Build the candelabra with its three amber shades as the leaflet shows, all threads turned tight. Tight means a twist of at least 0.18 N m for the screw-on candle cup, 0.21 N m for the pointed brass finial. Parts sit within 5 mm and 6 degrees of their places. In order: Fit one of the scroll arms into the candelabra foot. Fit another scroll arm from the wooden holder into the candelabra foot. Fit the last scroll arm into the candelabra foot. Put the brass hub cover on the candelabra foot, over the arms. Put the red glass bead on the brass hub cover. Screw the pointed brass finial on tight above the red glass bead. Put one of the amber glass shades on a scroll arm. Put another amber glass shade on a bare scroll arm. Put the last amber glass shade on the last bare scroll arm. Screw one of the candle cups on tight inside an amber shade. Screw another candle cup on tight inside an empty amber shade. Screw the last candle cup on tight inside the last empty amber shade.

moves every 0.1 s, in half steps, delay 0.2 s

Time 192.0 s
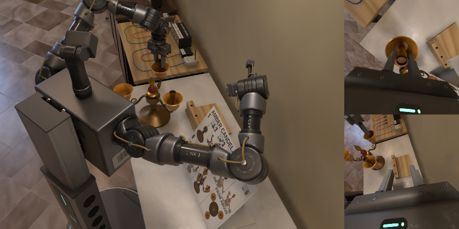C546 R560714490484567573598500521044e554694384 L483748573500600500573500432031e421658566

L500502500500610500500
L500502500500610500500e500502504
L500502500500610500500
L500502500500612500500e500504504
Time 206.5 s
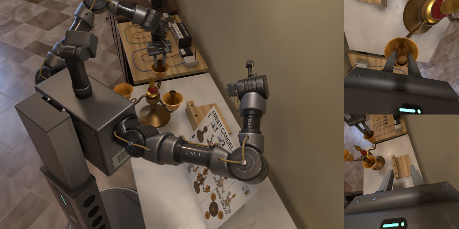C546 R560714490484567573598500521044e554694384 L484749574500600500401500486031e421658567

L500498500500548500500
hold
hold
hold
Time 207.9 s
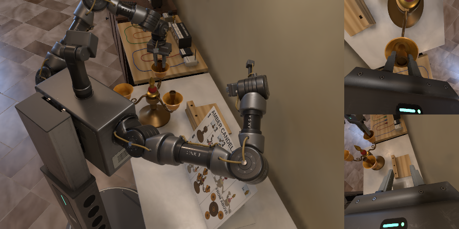C546 R560714490484567573598500521044e554694384 L484749574500600499406500534031e422656564

L498502500500396500500
L500502500500392500500
L500502500498392500500
L500500500498394500500
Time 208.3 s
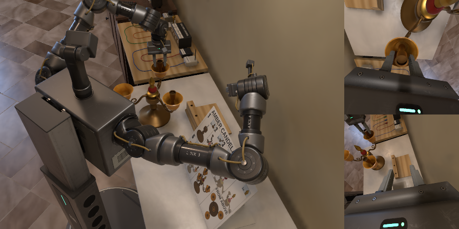C546 R560714490484567573598500521044e554694384 L484749574501600500401501489038e421658567

L498500500500394502500
L498500500500394502500
L500500500500392500500
L500500500500392500500
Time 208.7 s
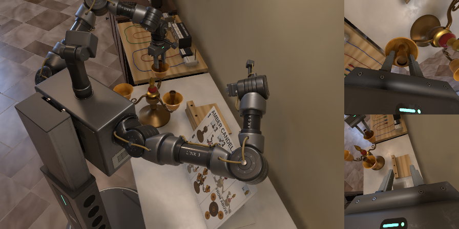C546 R560714490484567573598500521044e554694384 L484749574501600499435500424038e421663571

L500500500500392500500e503516512
L500500500500392500500e502504502
L500500500500392500500e500502500
L498500500498394500500e500498498
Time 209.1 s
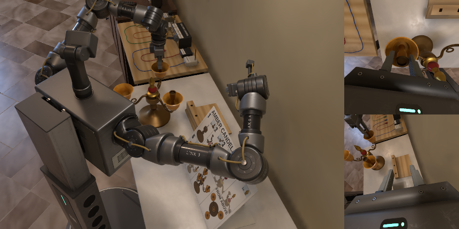C546 R560713490484567573598500521044e554694384 L484749574500600500513500401038e421667574

L500500500498394500500
L498500502500392500500e500496498
L498502500500392502500
L500498500500396500462e500494496
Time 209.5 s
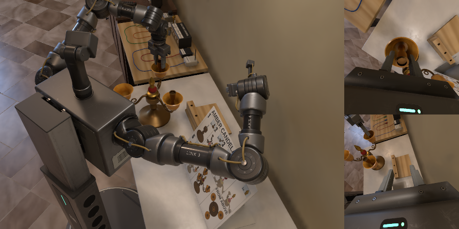C546 R560714490484567573598500521044e554694384 L484749574501600500578499437038e421667575

L500500498498418500500
L500500500500454500500
L498502500500518500500
L498502502500576500500
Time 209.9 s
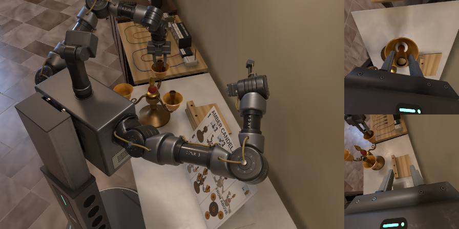C546 R560714490484567573598500521044e554694384 L484749574501600500600499501037e421667575

L500502502500610500500e498476482
L498502502502618500500
L498502502502620500500
L498502502500618500500
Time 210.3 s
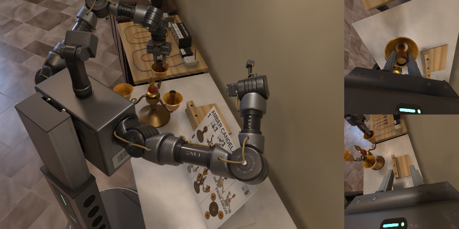C546 R560714490484567573598500521044e554694384 L484749574501600499597499475031e421665573

L498502502500616500500
L498502502502616500500
L498502502502618500500e499488486
L498502502502616500500e498496496
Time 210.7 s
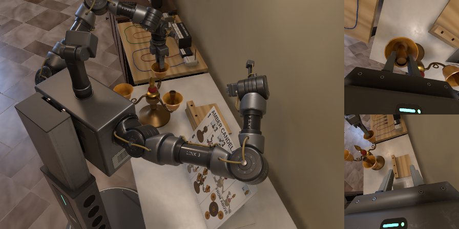C546 R560714490484567573598500521044e554694384 L484749574500600499539499408031e421661569

L498502502502616500500
L498502502500616498500e498498500
L498502504500616498500e498500502
L498502504502616498500e498502504
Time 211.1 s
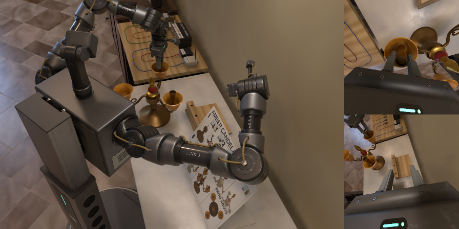C546 R560714490484567573598500521044e554694384 L484749573500600499460499408031e421659567

L500502504502618498500e500500502
L500500500500618500500e502498498
L500500498500618500500
L500500498500610500500
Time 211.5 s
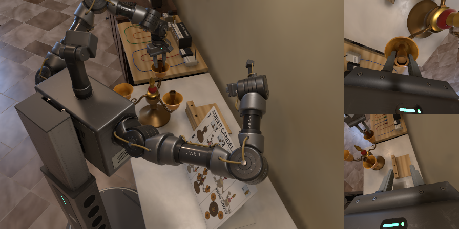C546 R560713490484567573598500521044e554694384 L483749574501600500406501465032e421659567

L498500498500572500500
L498500500500530500500
hold
hold
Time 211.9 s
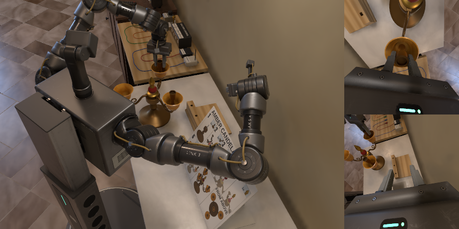C546 R560714490484567573598500521044e554694384 L484749574500600499405501530032e421657565

hold
L498500500500502500513
hold
hold
hold
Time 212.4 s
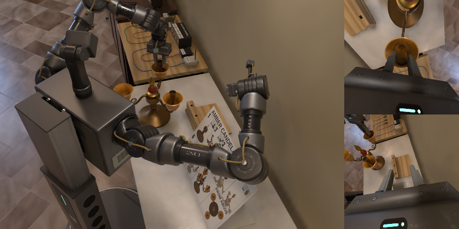C546 R560714490484567573598500521044e554694384 L484749574500600499407501535031e421657565

hold
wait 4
L500502500
hold
hold
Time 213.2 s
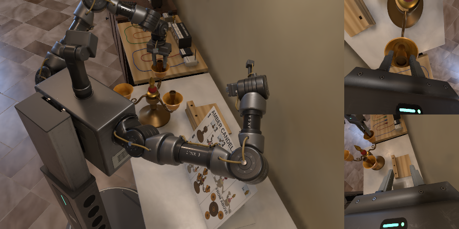C546 R560714490484567573598500521044e554694384 L483749574500600499407501536044e421657565

hold
L500486500
L500470500
L500450500
L498442500
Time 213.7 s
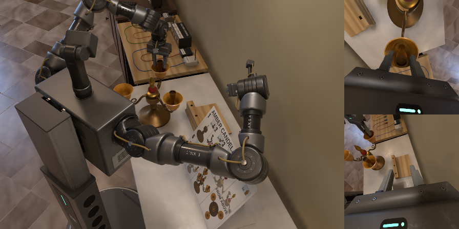C546 R560714490484567573598500521044e554694384 L484749574500600499407501536044e421656565

L498444500
L498460500
L500478502
hold
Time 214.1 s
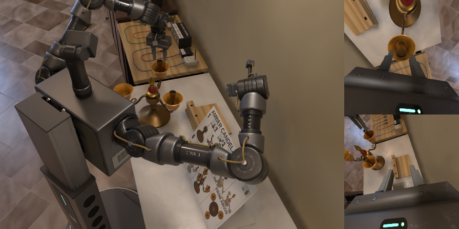C546 R560714490484567573598500521044e554694384 L483739574500600499407501536044e419651561

hold
hold
hold
B499500495
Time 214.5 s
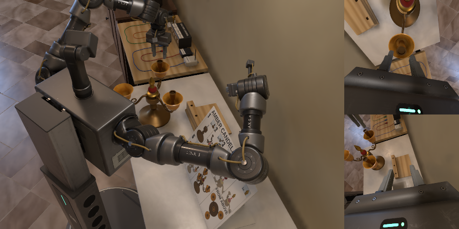C546 R560714490484567573598500521044e554694384 L483736574500600499407501536044e419650559

B498500486
B496500474
L500498496 B495500464
R501500494 L503498494 B493500454
B491500445
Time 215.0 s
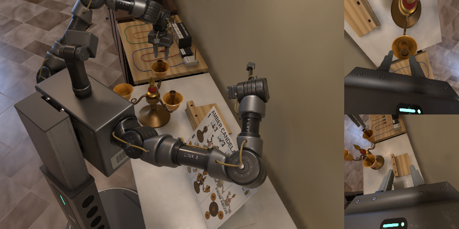C546 R560714484486567573598500518044e551694379 L487736571500600499408501539044e422650559

B490501438
R498498498 B489501431
R498498498 B488501425
B488501421
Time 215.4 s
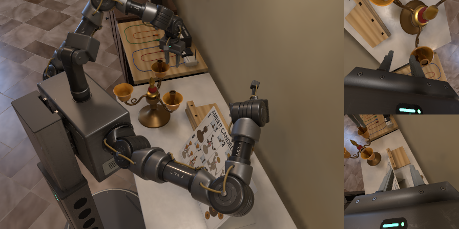C546 R561714459497567574600500503044e535694356 L501736556500600499415501553044e435650553

L500500498 B487501416
B487501414
B486501414
B487501415
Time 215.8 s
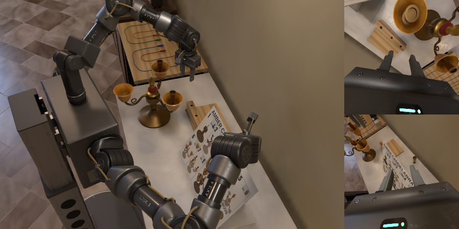C546 R554714422514567573598500481044e507694328 L518736530500600499429501570044e453650542

B487501418
B487501421
B488501426
L498498502 B489501433
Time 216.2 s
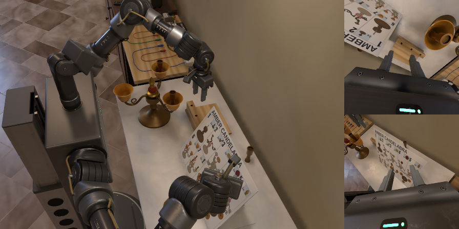C546 R538714385531567568591500458044e469694305 L528736498500600499448501585044e468650526

B491501440
B492501449
L502500504 B493501458
R502500504 B494500468
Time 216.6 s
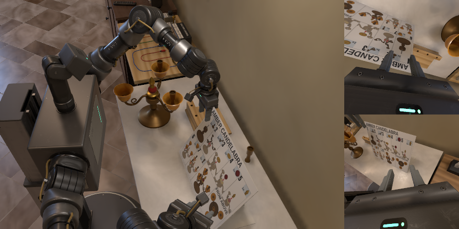C546 R518714358544567560581500441044e435694293 L531735471500600499465500594044e478650510

L500500504 B496500478
R502500504 B499500489
R504500504 L502502504
hold
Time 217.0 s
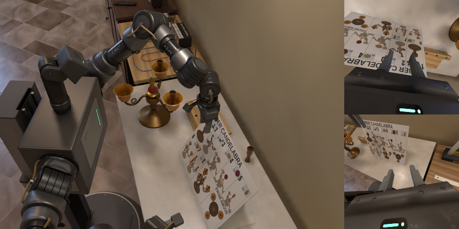C546 R507714347549567556575500433044e417694290 L530735458500600499474500597044e481650502

hold
hold
hold
hold
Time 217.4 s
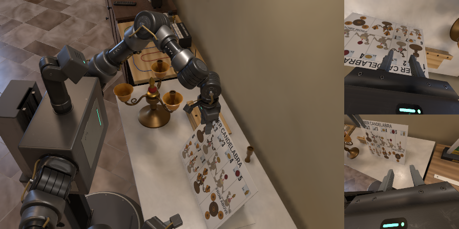C546 R507714347550567555574500433044e417694290 L531736457499600499476501597044e482650502

R502500500
hold
hold
hold
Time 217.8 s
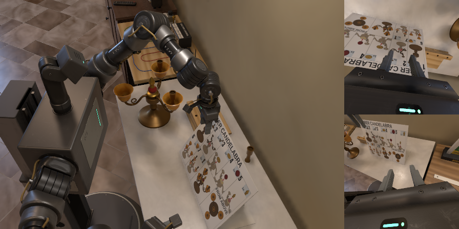C546 R506714346550567555574500433044e417694290 L531736457500600499476501597044e482650502

L506498503497478508500
L516498506494454518500
L523498506490436523500
L526498505486430523500
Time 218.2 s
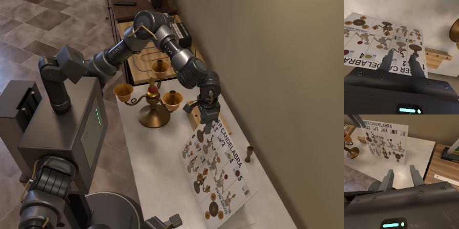C546 R506713346550567555574500433044e417694290 L531735457498600499471501596044e482651502

L526494505482428520500
L528494505480428520500
L532494505476428518500
L540496504475426514503
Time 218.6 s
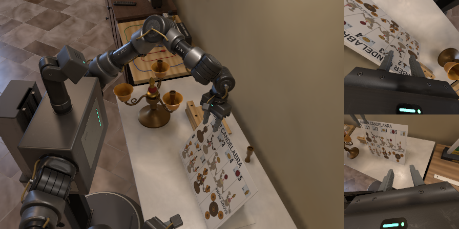C546 R507714346550567555574500433044e417694290 L536735458486598485430501572044e489658507

L555496510473426509500
L569496513473428507500
L583498518472426503500
L590504521472426499500
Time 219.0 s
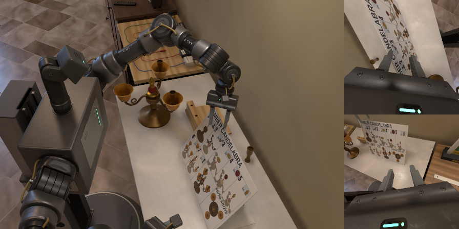C546 R506714346550567555574500433044e417694290 L544734459490592462404501528047e495668522

L598522526472428495500
L602544528475432493500
L590570527479444492500
L574590521483456490500
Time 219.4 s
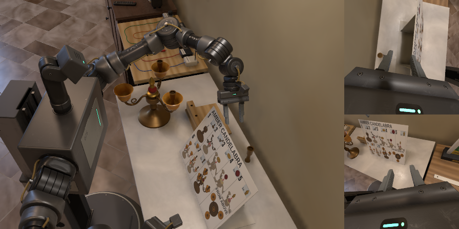C546 R506714346550567555574500433044e417694290 L562735463513583445403500477047e498680537

L555602515489470491500
L543608512493476493500
L531598507494482495500
L523586506496486496500
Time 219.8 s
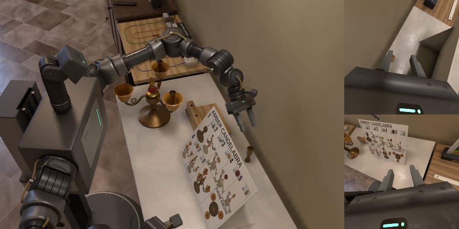C546 R506714347550567555574500433044e417694290 L578752468536575444416500446047e502697544

L516562506498492496500
L510544503498496498500
L504522500
hold
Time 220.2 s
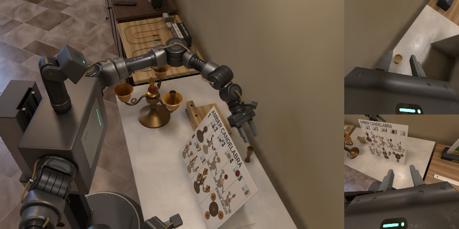C546 R507714347550567555574500433044e417694290 L583768470543572445421500438047e503709545

hold
hold
L500510498
L505524494
L507544491500498500500
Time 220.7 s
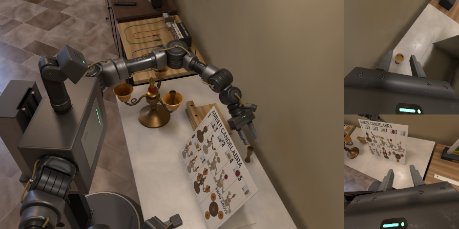C546 R506714347550567555574500433044e417694290 L584772470544572445422500437047e504711545

L509552489
L507556491
L507550493
L502540496
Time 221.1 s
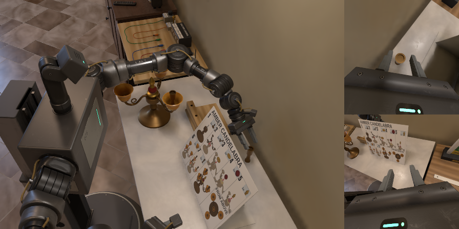C546 R506714347550567555574500433044e417694290 L585780468544572446423500437047e505716542

L500530498500500500460
L500516500500500498460
L500510500500500500460
L500504502500500500469
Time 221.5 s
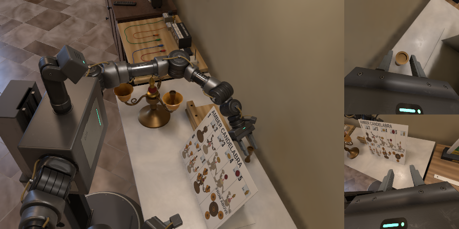C546 R506714347550567555574500433044e417694290 L586788467544572446423500437043e505721540

hold
hold
hold
hold
L500488500
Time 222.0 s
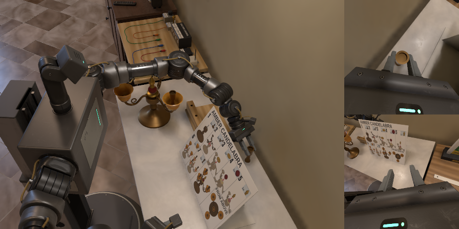C546 R506714346550567555574500433044e417694290 L586789467545571446422500437031e505722540

L498470502
L496440502
L492420501
L488402501
L484394502
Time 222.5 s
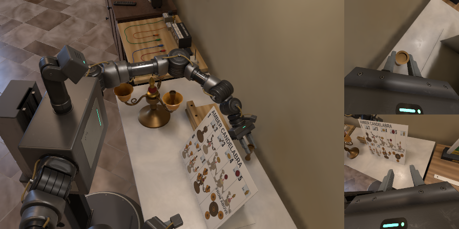C546 R507714347550567555574500433044e417694290 L586784468544571446423500437031e505719541

L477392506
L473394505
L467398509e480434522
L463404508e480436518
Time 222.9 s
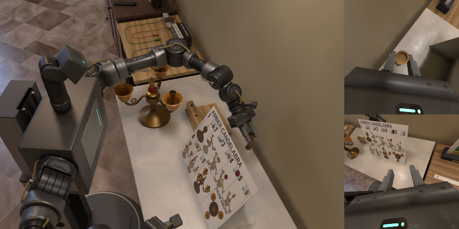C546 R507714346550567555574500433044e417694290 L583763468545571446423500437031e503707545

L465414509
L467424507
L471434505
L475444506
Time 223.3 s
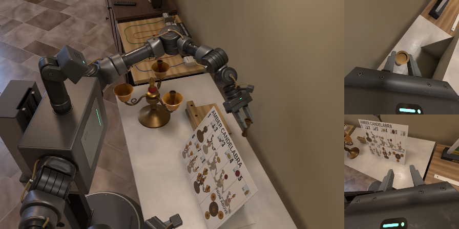C546 R506713346550567555574500433044e417694290 L576744470545571446423500437031e499694550

L480454504
L484464502
L490472501
L494482501
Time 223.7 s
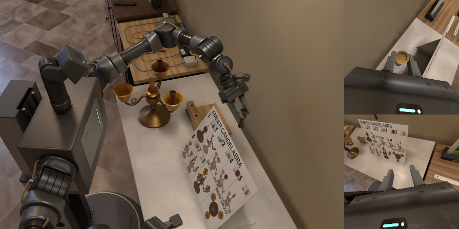C546 R506714347550567555574500433044e417694290 L570732471544571446423500437031e495688552

L496490502
hold
hold
hold
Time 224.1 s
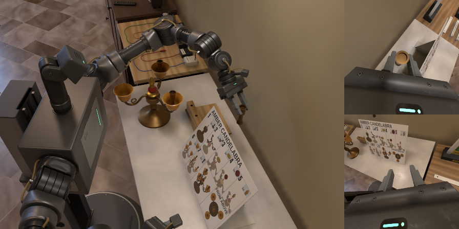C546 R506714347550567555574500433044e417694290 L569728471544571446423500437031e494686552

B498500503
B493500511
B486500524
L495498506 B479499538
R495496506 B472499550
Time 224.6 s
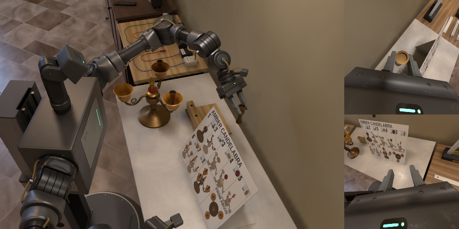C546 R507714347550567556574500433044e417694290 L568728472544572446423500436031e492686554

B466498560
R500498504 L498498502 B461498567
L496496502 B457497573
B455497577
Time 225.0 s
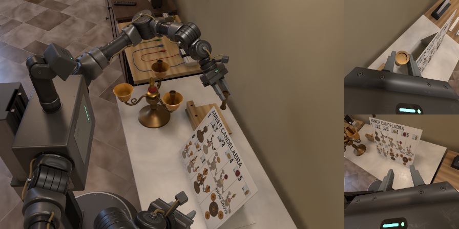C546 R508714365541567562583500444044e428694295 L552728497552572453433500426031e466686566

L496496502 B454497580
L498496502500498500500 B454497579
B455497577
B459497572
